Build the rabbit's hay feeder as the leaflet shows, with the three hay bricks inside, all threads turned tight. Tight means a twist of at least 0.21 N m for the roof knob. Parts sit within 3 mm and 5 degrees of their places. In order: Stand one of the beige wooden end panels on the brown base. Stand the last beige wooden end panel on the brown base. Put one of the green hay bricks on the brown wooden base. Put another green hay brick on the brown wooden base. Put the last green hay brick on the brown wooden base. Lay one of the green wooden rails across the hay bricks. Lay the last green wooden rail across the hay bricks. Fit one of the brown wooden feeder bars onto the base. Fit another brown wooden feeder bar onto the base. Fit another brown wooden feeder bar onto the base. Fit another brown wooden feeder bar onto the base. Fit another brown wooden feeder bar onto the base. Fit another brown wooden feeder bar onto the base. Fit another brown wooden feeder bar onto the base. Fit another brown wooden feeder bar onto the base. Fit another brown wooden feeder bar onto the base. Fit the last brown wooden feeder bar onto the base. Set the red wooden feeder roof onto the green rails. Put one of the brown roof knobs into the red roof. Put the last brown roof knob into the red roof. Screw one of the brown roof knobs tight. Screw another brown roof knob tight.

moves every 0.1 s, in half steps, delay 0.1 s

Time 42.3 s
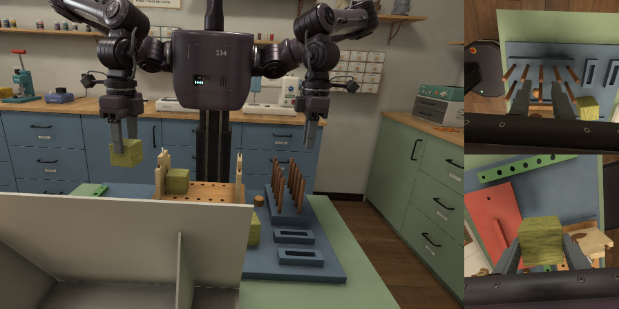C519 R439549408500600499517501599055e389464462 L551548418500600500492500400027e594465477

R589456538500490500500e556466493
R594480541500490500500e555486483
R597502541501490499500e558498477
R595524538501490499500
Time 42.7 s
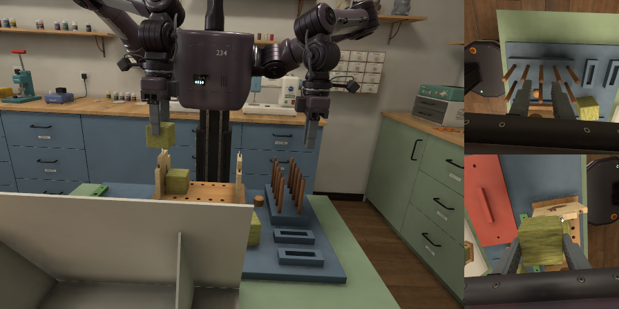C519 R460541416500600499509501600055e400455461 L551548418500600500492500400027e594465477

R588544536500492500500
R572562531499494499500
R554570526499494499500
R530560515
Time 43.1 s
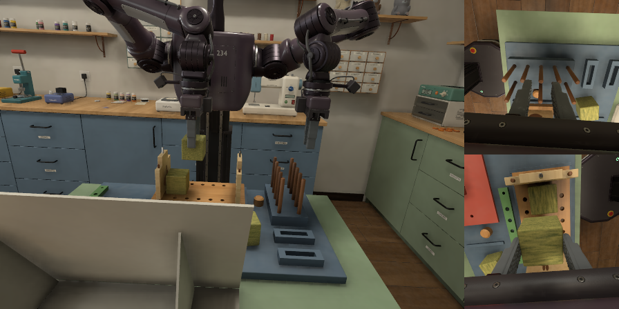C519 R478553423500600500503500600055e412459454 L552548418500600500492500400027e594465477

R511546506
R501524504
Re504500499
hold
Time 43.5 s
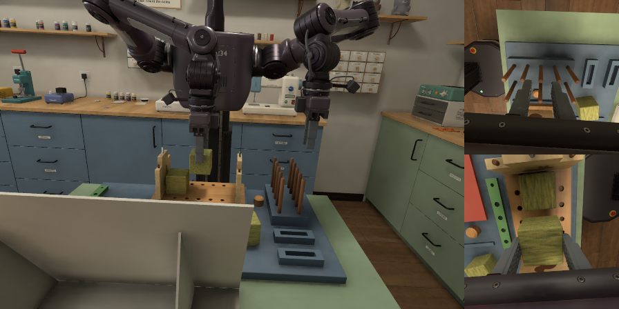C519 R481562424500600499503501600055e416465451 L551548418500600500492500400027e594465477

hold
R499514501501498499500
R497532500
R497544500500500500500
